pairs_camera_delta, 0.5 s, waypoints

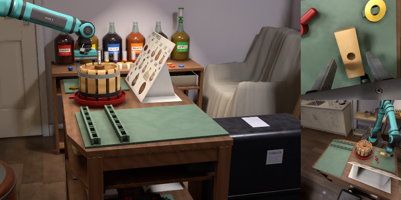R -325 -132 2180, -1 95 30, -97 5 -22, 60. Camera 594, 1 -95 -30

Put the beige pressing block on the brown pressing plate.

position x=-1 y=+23 z=+6
